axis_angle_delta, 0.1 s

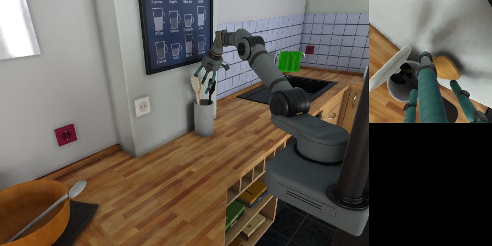R 780 -250 277, 47 1 -88, 88 -2 47, 80. Base. Camera -132 765 686, 65 -63 -42, -71 -71 -4

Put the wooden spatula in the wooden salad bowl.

position: 0.3 0.0 -0.6; rotation: -0.38 -0.88 -0.28 0.2
